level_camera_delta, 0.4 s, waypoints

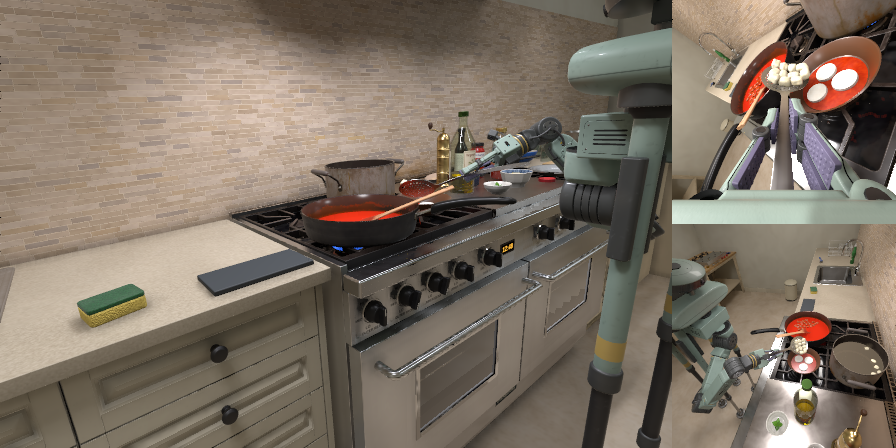R 378 175 1088, -91 41 -7, 24 64 73, 13. Base. Camera 1224, -2 27 96, 100 6 0

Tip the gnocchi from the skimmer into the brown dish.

R503498506447516507487 B500500500
